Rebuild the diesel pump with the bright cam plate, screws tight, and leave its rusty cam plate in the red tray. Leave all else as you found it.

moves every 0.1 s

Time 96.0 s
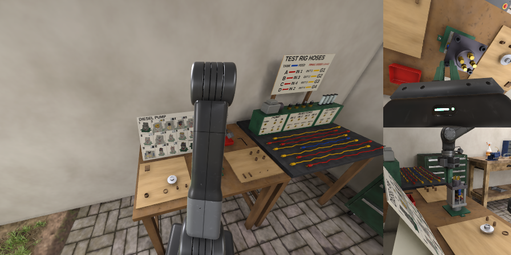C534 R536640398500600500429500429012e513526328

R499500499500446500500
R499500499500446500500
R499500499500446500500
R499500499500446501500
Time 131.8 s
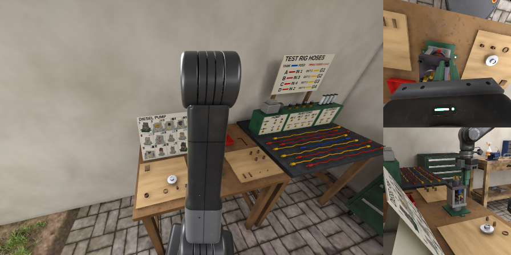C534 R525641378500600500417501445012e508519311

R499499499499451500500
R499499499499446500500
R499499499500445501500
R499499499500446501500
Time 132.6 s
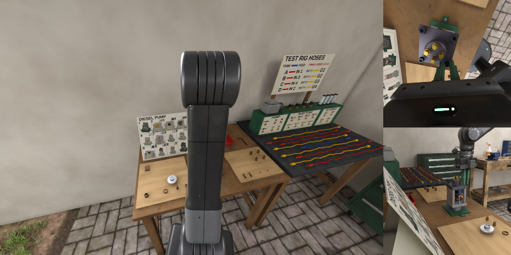C534 R525641378501600501553500415012e508519311

R499499497499446500500
R499499497499446500500
R499499497499446500500
R499499497499445500500
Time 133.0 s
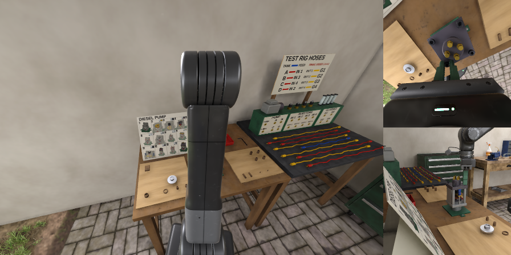C534 R525640378500600501600500492012e508519311

R499499497499445500500
R500499497499446500500
R500499497499446499500
R500499497499445499500
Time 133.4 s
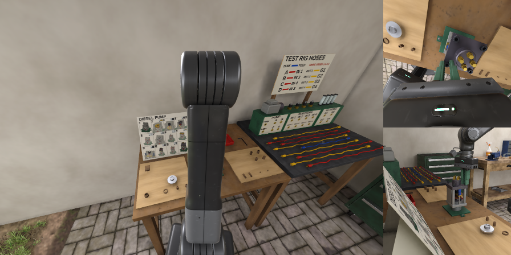C533 R526635381500600500574500568012e508514314

R500499497499445500500
R500499497500446500500
R500499498500446500500
R501499498500446500500
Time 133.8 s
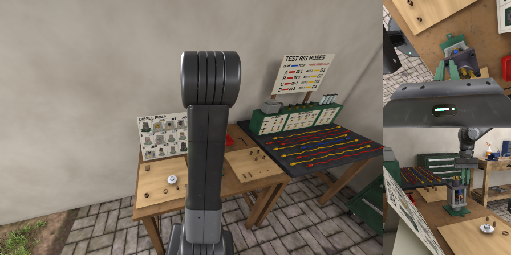C533 R526635381500600500500500600012e508514314

R501499498500446500500
R501499498500446499500
R501499498500445499500
R501499499500446500500
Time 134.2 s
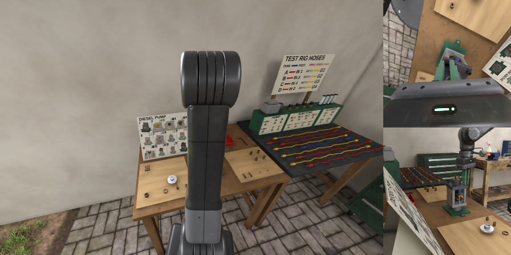C533 R526635381500600500426500567012e508514314

R500499499500459500514
R500499499500480500508
hold
hold
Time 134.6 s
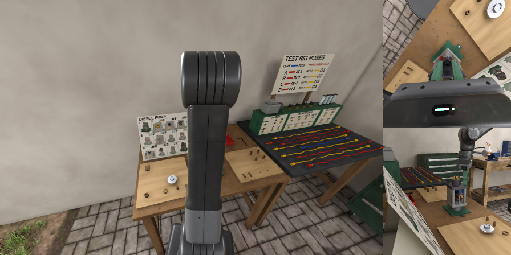C533 R526635381500600500410500544022e508514314

hold
hold
R500500499500513500500
R500500499500535500500
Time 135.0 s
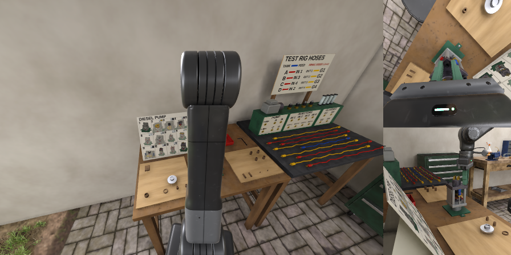C533 R526635381500600500414500551020e508514314

R500500499500549500500
R500499500500553500500
R500499500500554500500
R500500499500554500500
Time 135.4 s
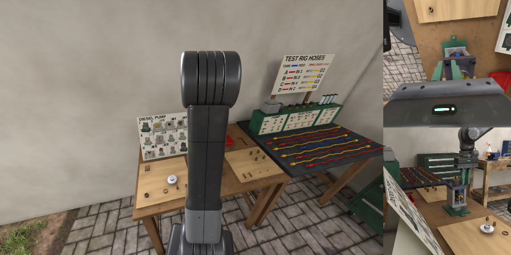C533 R526634381500600500476500597020e508514314

R500500499500553500500
R500499499500553500500
R500499500500554500500
R500500499500554500500
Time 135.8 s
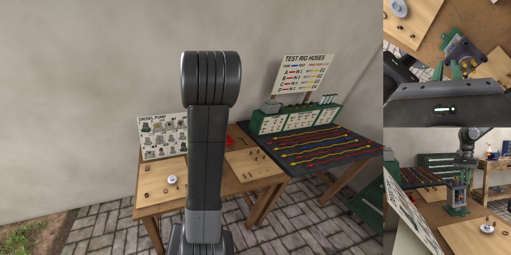C533 R526634381500600500563500577020e508514314

R500500499500554500500
R500499499500554500500
R500499500500554500500
R500500500500554500500
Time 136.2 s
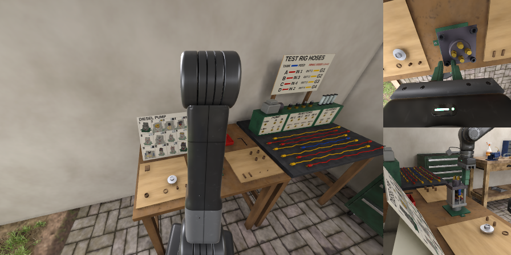C533 R526634381501600500600499505020e508514314

R500500499500553500500
R500500499500553501500
R500500499500554501500
R500499500500554500500
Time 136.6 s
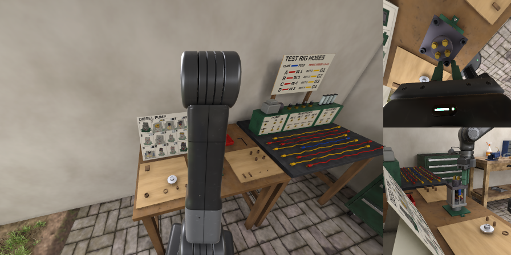C533 R526635381500600500571500430020e508514315

R500499500500554500500
R500500499500554500500
R500500499500554500500
R500500499500553500500
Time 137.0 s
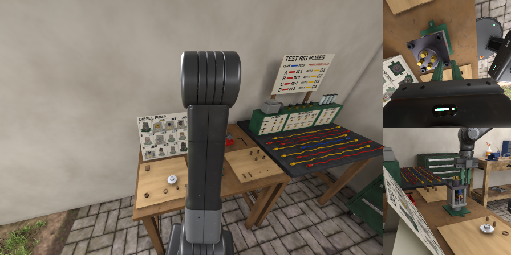C533 R526635381500600500496500400020e508514315

R500499499500553500500
R500499499500554500500
R500500499500554500500
R500500500500554500500
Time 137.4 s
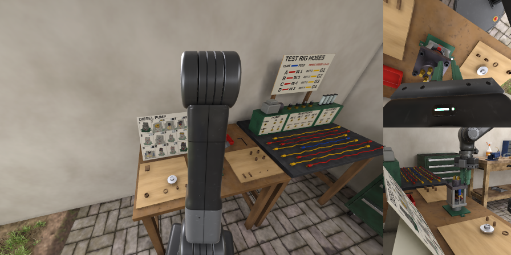C533 R526635381500600500424499435020e508514315

R500500500500541499500
R500499499500519499500
R499499499501505500500
hold
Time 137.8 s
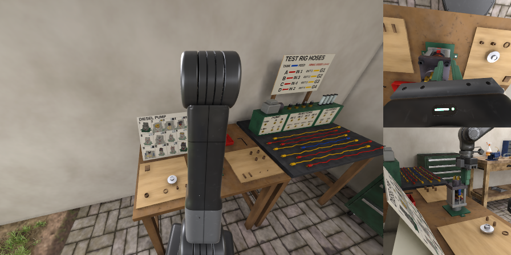C533 R526634381500600500409500459020e508514314

hold
R500500499500499500480
hold
hold
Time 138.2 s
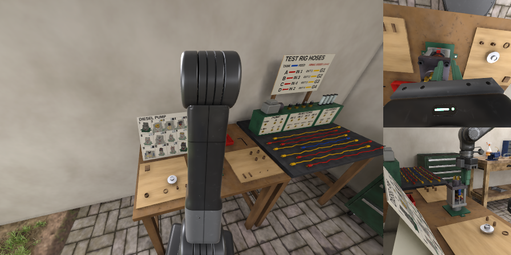C533 R526635381500600500409500458020e508514314

hold
hold
hold
R499499499500488500500
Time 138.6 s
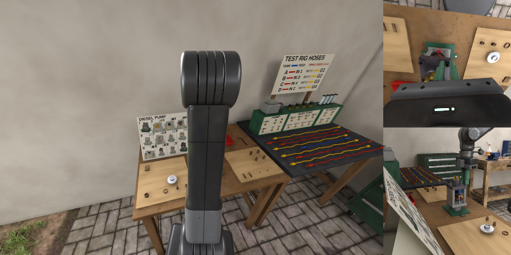C534 R525640378500600500411500455012e508519311

R499499499500466500500
R499499499500451500500
R499499499499446500500
R499499499499445500500
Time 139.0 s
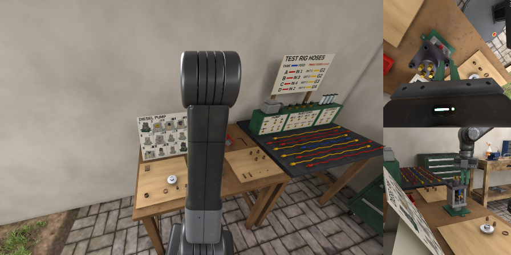C534 R525640378501600500463500407012e508519311

R499499499500446501500
R498499498500446501500
R498499498500445500500
R498499498499445500500
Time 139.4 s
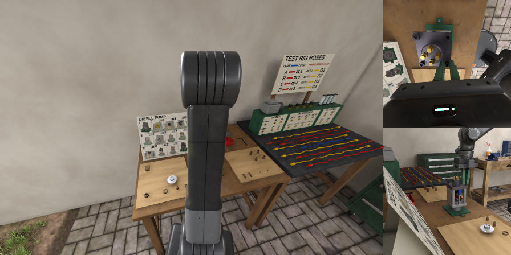C534 R525640378500600501534500406012e508519311

R499499498499446500500
R499499498499446500500
R499499497499445500500
R499499497499445500500
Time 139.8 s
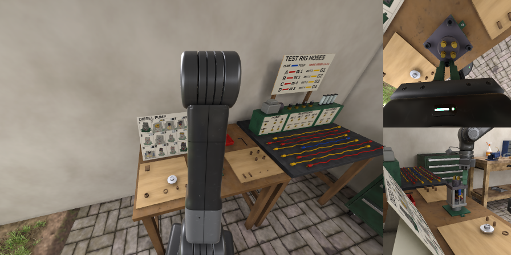C534 R525640378500600500596500472012e508519311

R499499497499446500500
R499499497499446500500
R500499497499445500500
R500499497499445500500
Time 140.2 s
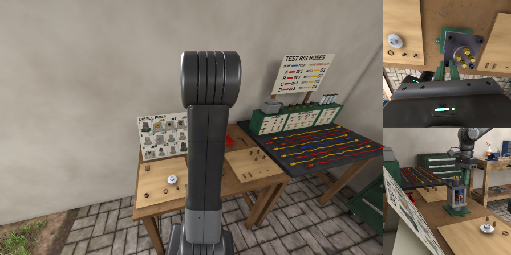C533 R526634381500600500591500542012e508514314

R500499497500446500500
R500499497500446500500
R500499497499446500500
R500499498499445499500
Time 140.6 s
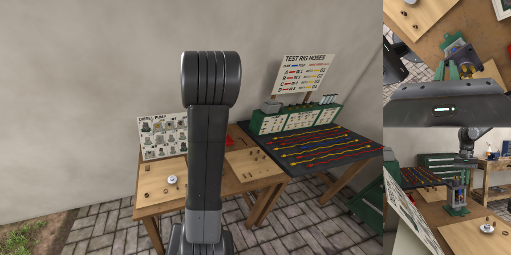C533 R526634381500600500521500598012e508514314

R500499498500445499500
R501499498500446500500
R501499498500446500500
R501499498500446500500
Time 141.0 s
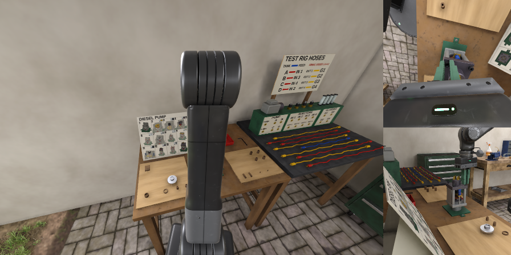C533 R526634381500600500441500581012e508514314

R500499499500446500500
R500499499500459500514
R500499499500481500507
hold
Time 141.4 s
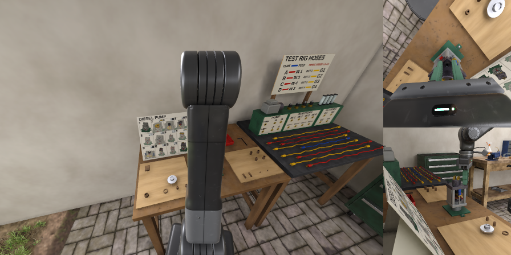C533 R526634381500600500410500544026e508514314

hold
R500500499500500500500
hold
R500500499500513500500
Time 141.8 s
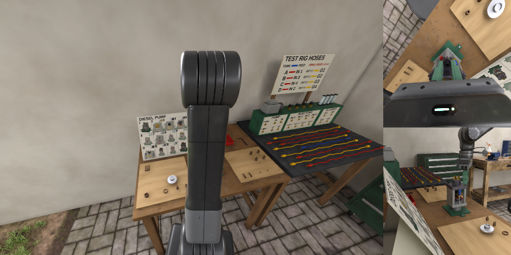C533 R526634381500600500411500546019e508514314

R500500500500535500500
R500499500500549500500
R500499499500553500500
R500500499500554500500
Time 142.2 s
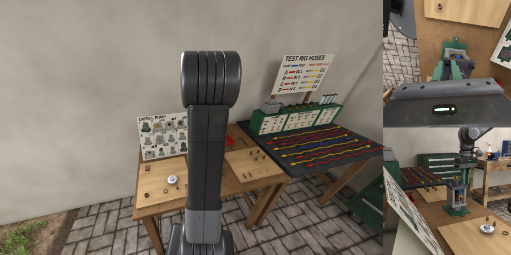C533 R526634381500600500466500594019e508514314

R500500499500554500500
R500499499500554500500
R500499499500554500500
R500500500500553500500
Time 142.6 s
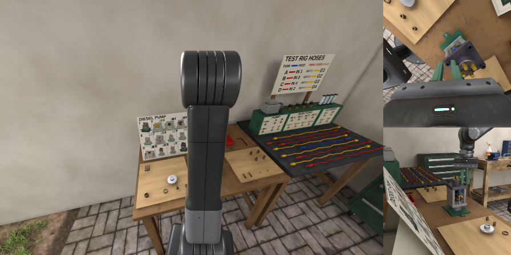C533 R526634381500600500546500589019e508514314

R500500500500553500500
R500500499500554500500
R500499499500554500500
R500499499500554500500
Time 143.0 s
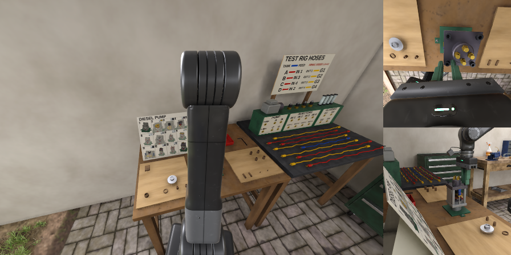C533 R526634381500600500597500526019e508514314

R500500500500554500500
R500500500500554500500
R500499499500553500500
R500499499500553500500
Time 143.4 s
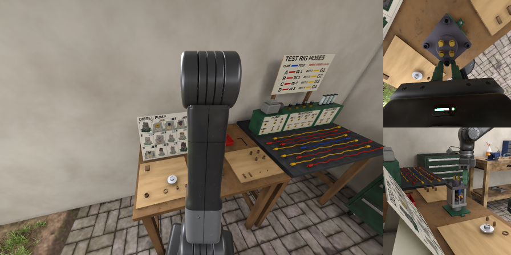C533 R526634381500600500584500446019e508514314

R500500499500554500500
R500500499500554500500
R500500499500554500500
R500499500501554500500
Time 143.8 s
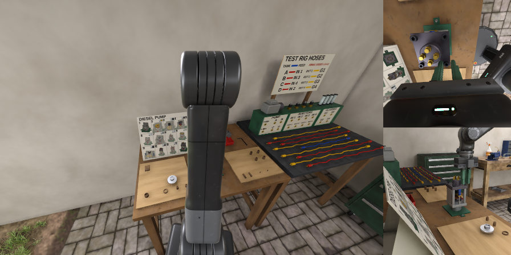C533 R526634381500600500517500401019e508514314

R500499500501554500500
R500500499500553500500
R500500499500553500500
R500500499500554500500
